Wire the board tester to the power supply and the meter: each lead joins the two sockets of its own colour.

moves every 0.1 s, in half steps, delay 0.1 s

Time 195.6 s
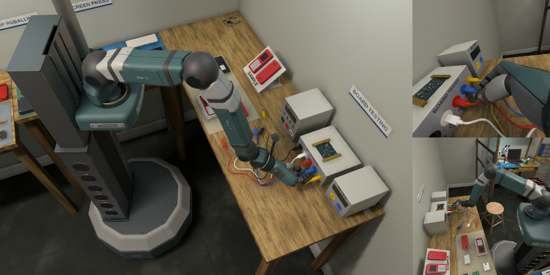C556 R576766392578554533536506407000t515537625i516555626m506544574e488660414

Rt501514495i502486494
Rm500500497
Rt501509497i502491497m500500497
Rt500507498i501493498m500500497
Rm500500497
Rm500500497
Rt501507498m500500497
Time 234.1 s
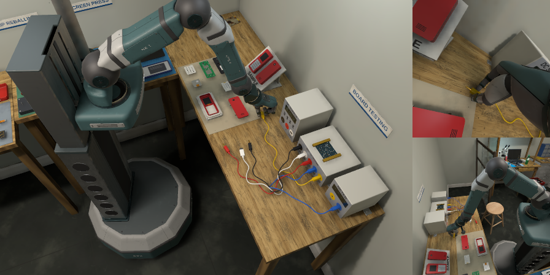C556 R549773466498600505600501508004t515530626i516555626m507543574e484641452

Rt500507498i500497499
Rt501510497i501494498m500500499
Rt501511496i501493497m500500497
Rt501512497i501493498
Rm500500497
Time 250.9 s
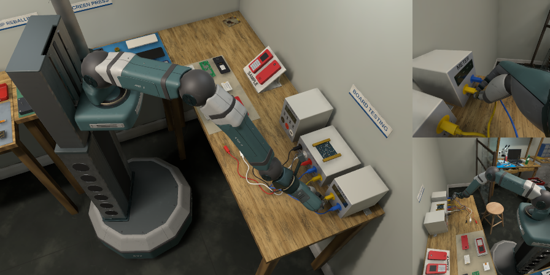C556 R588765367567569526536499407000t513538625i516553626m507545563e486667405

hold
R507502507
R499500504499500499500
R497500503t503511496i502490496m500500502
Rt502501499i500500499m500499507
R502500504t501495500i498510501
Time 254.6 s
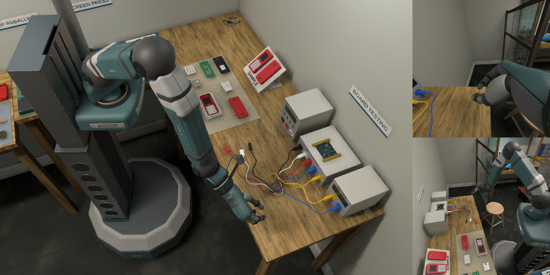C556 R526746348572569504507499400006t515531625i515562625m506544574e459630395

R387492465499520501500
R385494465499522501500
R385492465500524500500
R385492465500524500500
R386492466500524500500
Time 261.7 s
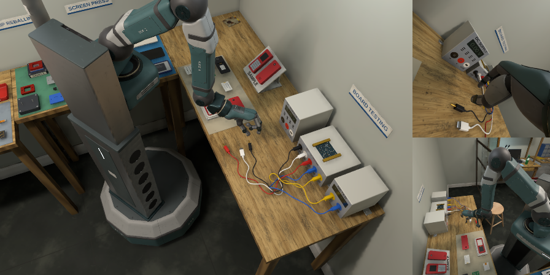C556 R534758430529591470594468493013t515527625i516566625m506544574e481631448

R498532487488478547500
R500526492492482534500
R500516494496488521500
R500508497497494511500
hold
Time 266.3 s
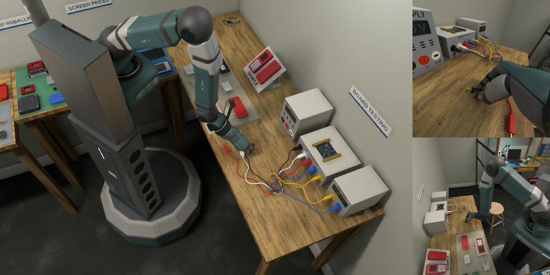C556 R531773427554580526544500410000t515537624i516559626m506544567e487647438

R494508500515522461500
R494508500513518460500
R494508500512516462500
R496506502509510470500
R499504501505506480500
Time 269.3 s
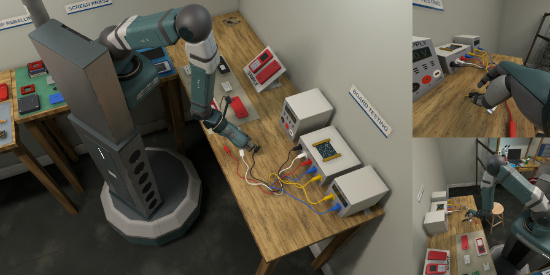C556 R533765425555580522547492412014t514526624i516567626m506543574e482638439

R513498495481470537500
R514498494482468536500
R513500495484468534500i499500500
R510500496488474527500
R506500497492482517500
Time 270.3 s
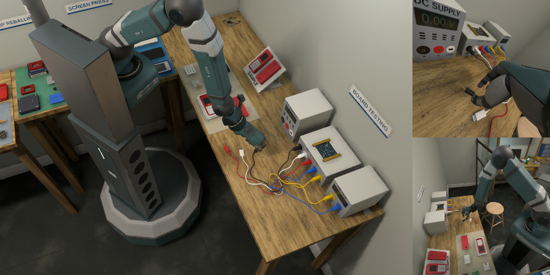C556 R536765423513598516576500435014t514526624i515567626m506543574e479631442

R509514503500498500500
R513522504
R513526504
R507526504
R503522503499498499500
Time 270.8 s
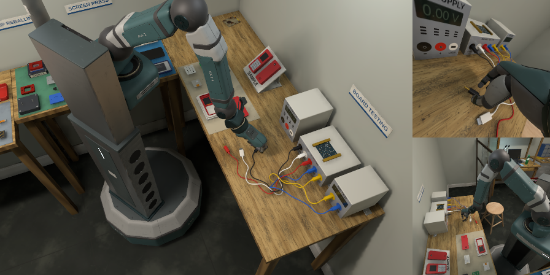C556 R538771424513598516577501436014t514526624i515567626m506543574e482636442

R501516501
R501510501500500500500t501504501i501493500
R500506500
Rt501504500i501493500
Rt500506500i500492500
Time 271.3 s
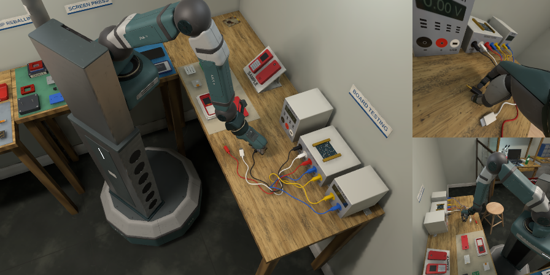C556 R539773424513598516577500437008t515529625i516562626m506543574e484638441

Rt500506500i501493500
Rt500505500i501491499
Rt500506499i501491498
Rt500504498m500500499
Rt500506498i501491497m500500497
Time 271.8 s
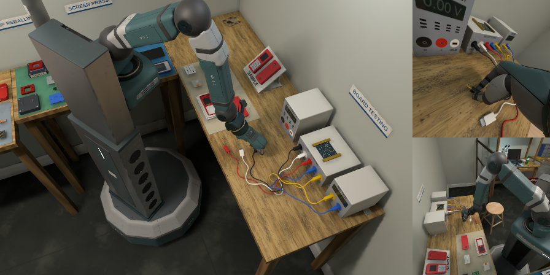C556 R539773424513598516577500437001t515534625i516557627m506543574e484638441

hold
Rm500500497
R497502503503506497500m500500497
R496504502507514493500
R496504499514524486500i501493498m500500497
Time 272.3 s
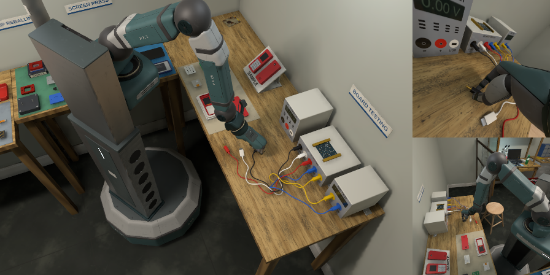C556 R538773424517597518574499433001t514534625i516556626m506543569e484639441

R494504497519532480500
R493506499522536474500
R492508500523536470500t502506499m500501498
R492508500523536467500
R492510500522532463500
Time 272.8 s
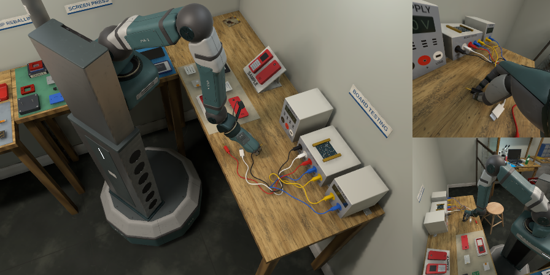C556 R538773424546585526550500413001t514534625i516557627m506544567e486643439

R493512499519530460500
R492512500519526457500
R493512499517522456500
R493510499515518459500
R494508500512512467500
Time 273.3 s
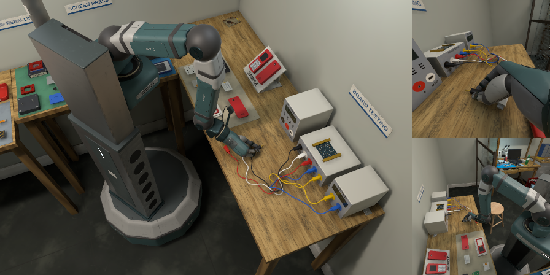C556 R537774424579556524529500404002t516534625i516556627m506544566e491659436

R497506500508508477500
R499504499504504487500
hold
hold
hold
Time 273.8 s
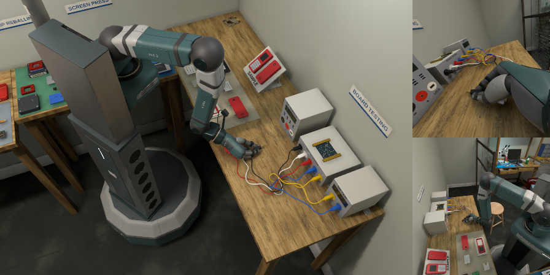C556 R537774424585547523526500403002t516533625i516556627m506544566e493665435

hold
Rt500512496i502488496
R500500500t501518493i503481492
R500492500t501521492i504479491m500500498
R500480500t501518494i503482493
R500464500t501512496i502488496m500500497
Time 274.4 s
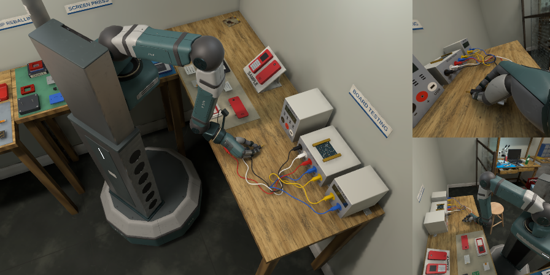C556 R537772424585547523526500403001t515534624i516555626m506545565e492663435

R500456500t501510497i502490497
R500460500
R500472500i502489496
R500486500
hold
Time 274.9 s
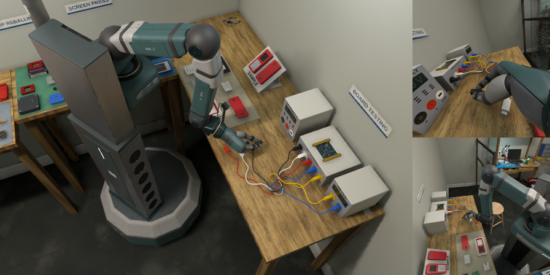C556 R537764424585547523526500403001t515534624i516556626m506545563e490654436

hold
R506498508507500504500
R512498520517500511500
R521496533530500518500
R528494543537502525500t501511497i502488496
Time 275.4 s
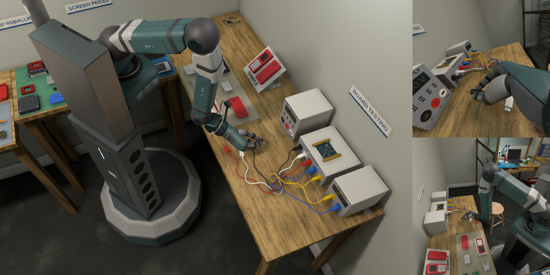C556 R540764428582550529525514404001t515534624i516556626m506545563e489648440

R532494550540504530500t501513496i502486495m500501500
R531494552539506532500t502515495i503484494
R529496547532506528500t502517494i503482493
R528498543523504522500t502518494i503479492
R526504533512500514500t502520493i503477490
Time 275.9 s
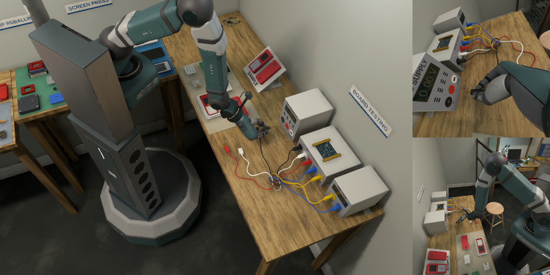C556 R547763441571557542513548413001t515535624i519556626m506545563e485636451

R525508526504496507500t502517494i501480492
R523510522501494501500t503511497i498486495m500500499
R522508521500494500500t504509498i501488496
R517506517
R513504510500498500500t503511497i502487496
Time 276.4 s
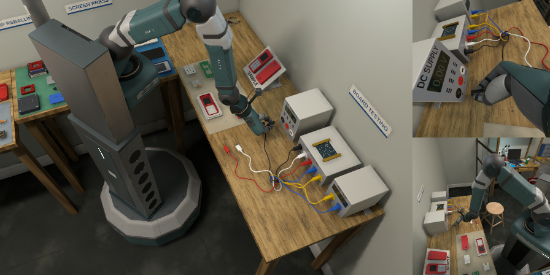C556 R553765447567558546515550415002t513534625i516556626m506545562e488638454

R506502506500498500500t503511497
hold
hold
hold
hold
R501500499506506503500
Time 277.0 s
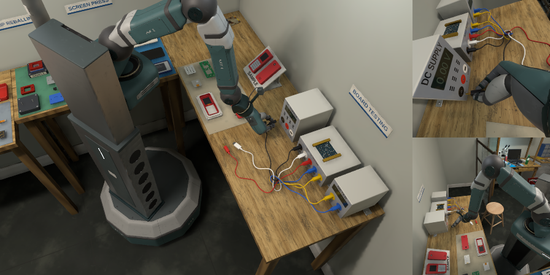C556 R554765448567558546515550415002t513534625i516555627m506545562e488638455

R504500498512512508500
R504500498513514510500
R501500499512512511500
R501500499507508507500
hold
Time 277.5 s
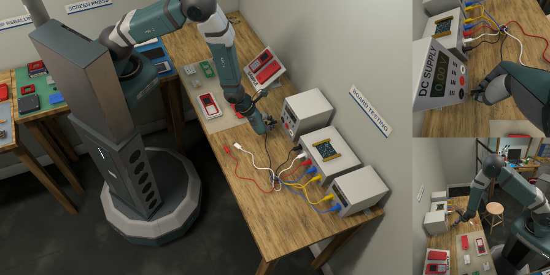C556 R555766447567559545504558419002t513534625i516555627m506545562e487637455

hold
hold
R501500501500502497500
R504500504503504494500
R506500506
R507500504
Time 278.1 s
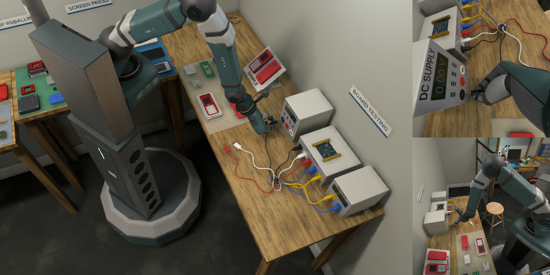C556 R556766448569557545503560420002t513534625i516555627m506545562e488637455

R507500501
R507500501
R506500503500498500500
R506500503
R506500503
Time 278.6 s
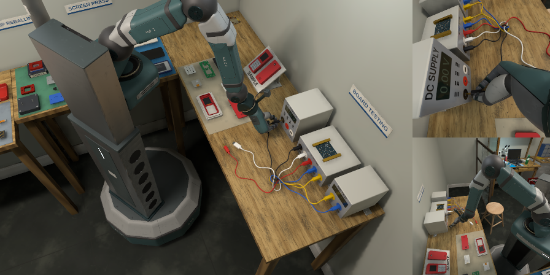C556 R557765449569557545504560420002t513534625i516555627m506545562e488638456

R506500503
R504500501
hold
Rt503514496i502485494
Rt504516496i503483494
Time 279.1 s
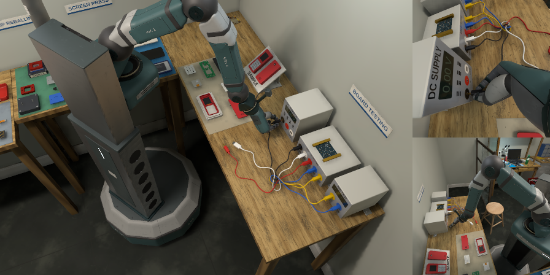C556 R558766449569557545504560420002t513534625i516555627m506545562e488638456

Rt504519494i504480492
R504500501t504520493i504478491
R509500503t505522492i505476490
R510500504t505522492
R510502504499498499500
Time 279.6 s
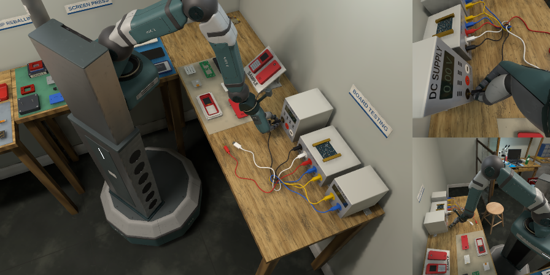C556 R559766449569556546504560420000t512535624i516555627m506545562e488638456

R509502503
R507500501
hold
R506500503
hold
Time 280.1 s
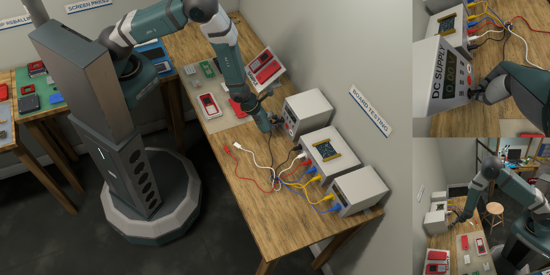C556 R560766449569556546505559420000t512535624i516555627m506545562e489639456

hold
R501500501
R499500501m500500501
R499500501t505515495i503483493m500499503
Rt504505498i501496497m500497505
Rt503498500i500505499m500499507
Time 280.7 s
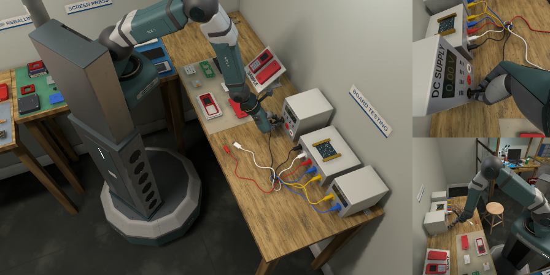C556 R560766450569556546505559420000t512535624i516556627m506545564e489639456

Rt503497500i500506499
Ri499505499m500500505
Ri499503499m500500504
Ri499501500m500500505
R499500499m500501506
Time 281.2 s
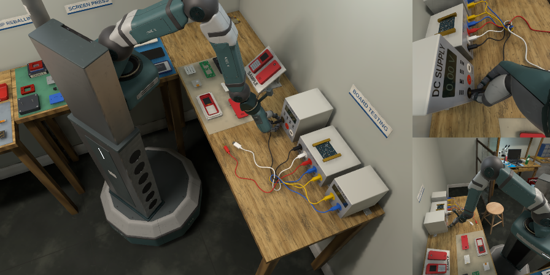C556 R560766450569556546505559420006t516532624i515562625m506543572e489639456

R496500499496496496500i500499501m500501505
R493502499491492489500i500499500
R489504497485488483500
R487506496478484479500m499500501
R487506496475482477500
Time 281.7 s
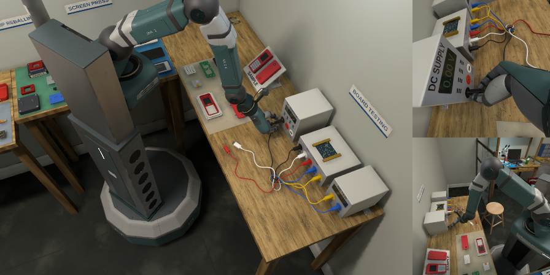C556 R558766449570554546516551416006t516532624i515561625m506544577e490641455

R487506496475484477500m499500499
R487504499481488482500m500500498
R492502500486492486500
R496502499m501500498
Rm500499498
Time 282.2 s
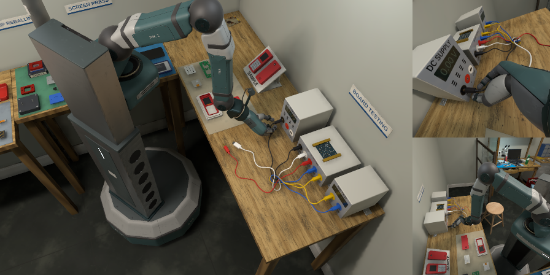C556 R555767448574551545533531411006t516532624i515561625m506544576e493647454

R500500500500500500500
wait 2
R500498500
R501496499t499505500i500496500
hold
Ri501496500
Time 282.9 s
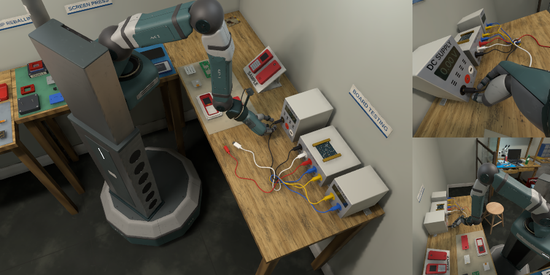C556 R555767448574551545533531411005t516532624i516560625m506544575e493647454

Rt500505500i500495500
Rt500505500i500496500
Rt500503500i500495500
R501500501t501503499i501497499
Rt501508497i501492497m500500497
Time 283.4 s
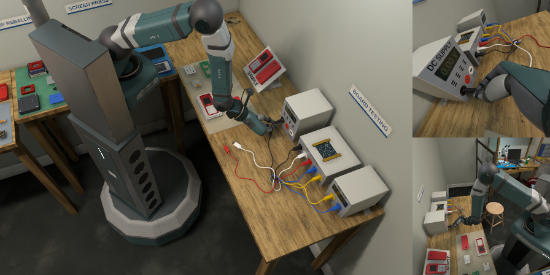C556 R555767448574551545533531411000t514538625i516556626m506543574e493647454

Rt502513495i502488494
Rt502515495i503485495m501500497
R500500500m501500497
Rm500500497
Rm500500497
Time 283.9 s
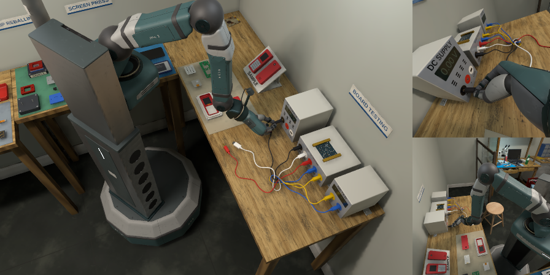C556 R555767448574551545533531411000t515540624i518555626m507543570e493647454

Rm500500497
hold
Rm500500497
R503500503
R506498503m500500497
R507498504
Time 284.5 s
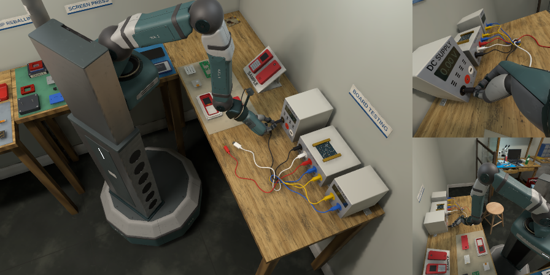C556 R555767448574551545533531411000t515540624i518554626m506543565e493647454

R509498505499498499500
R511498505m500501499
R513498507
R513498507
R516498507
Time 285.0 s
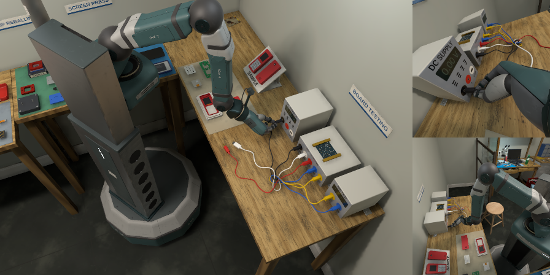C556 R556766448574551545533531411000t514540624i518554626m506544563e493647454

R519498507
R519498507
R519498507499498499500
R519498507
hold
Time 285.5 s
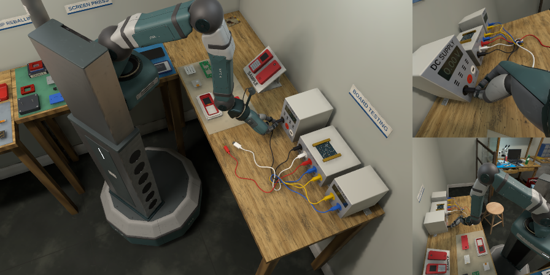C556 R557766449573551545534531411000t514539624i518554626m506544563e493647454

hold
hold
R519496507
hold
R520498508
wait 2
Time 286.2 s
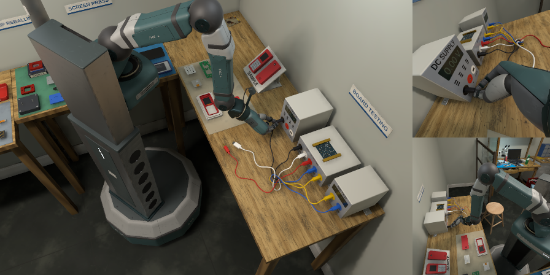C556 R557766449573551546534531411000t514539624i518554626m506544563e493647454

R509498503
R500500500500500497500
R500500500t502509497i500491496m500500502
Rt501500499i499500498m500500506
R500500503500500500500t501494500i498507500m500501508
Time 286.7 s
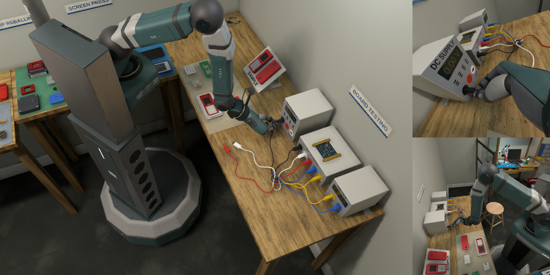C556 R556766449574550545534531411000t514539624i517554626m506544564e493647454

R500500503t501493500i499508500m500499509
R500500500t501493500i499508500
Rt500496500i499504500
R500500500t500499500i500501500
R499498501i500499500
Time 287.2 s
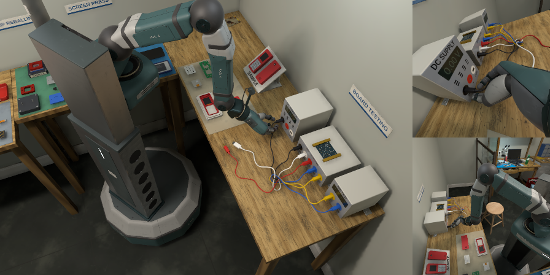C556 R557766449574550545534531411007t515531624i515563625m507543574e493647454

R493492499
R486482492500502500500
R473462485500504500500
R463446481500506500500
R463444481500506500500
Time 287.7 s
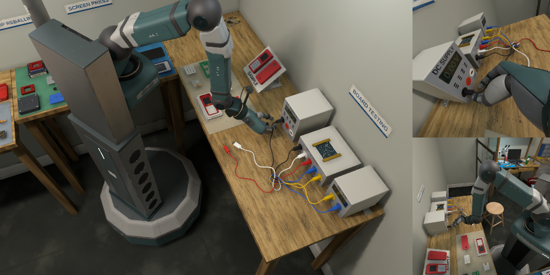C556 R552761447574551544532531410006t515532624i516562625m507543574e488639453

R470456485500506500500
R484476493
hold
hold
hold
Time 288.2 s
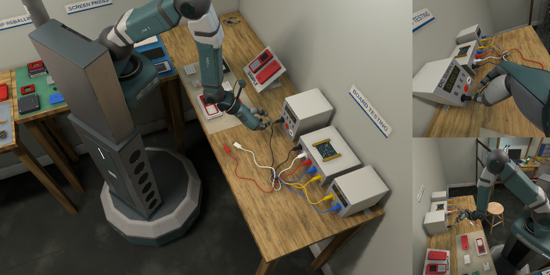C556 R547753444576550541529531409006t515532624i516562625m507543574e484633452

hold
R484500493497500503500t500497500i500504500
R464502485494500506500
R437502476489500509500t500497500
R416502467486500512500i499501500
R401508461485502513500
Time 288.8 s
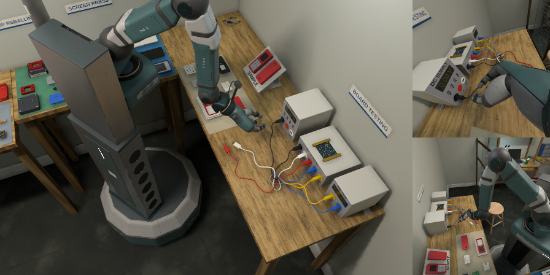C556 R537754440573557538527527408011t515529624i516565625m507543574e480630448

R401516461485504513500
R414532463486504514500
R430546466489504514500
R446546476493502510500
R460534487494502506500
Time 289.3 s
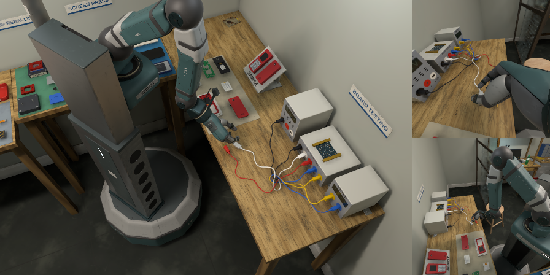C556 R514762430566569529522519404011t515529624i515565625m507543574e480636437

R479518493
hold
hold
R500500500
R501502501
R510512504500498500500
